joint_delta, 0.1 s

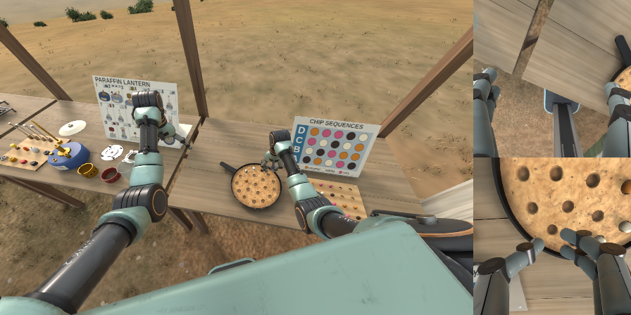R joints 22 9 76 8 -98 -68, 538 -302 85, 0 0 -100, 41 91 0, 19, tips 0 -18 146, 12 18 147, -12 17 147. L joints 48 -10 65 -8 -114 95, 628 151 267, 0 0 -100, 0 -100 0, 126, tips 0 75 145, 12 -74 147, -12 -74 147. Torso joints 859. Base. Camera 128 -18 793, 59 -14 -79, -23 -97 0

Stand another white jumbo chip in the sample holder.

R547429432433525516499i500500500m500500500 L500500500500500500500 B500500500
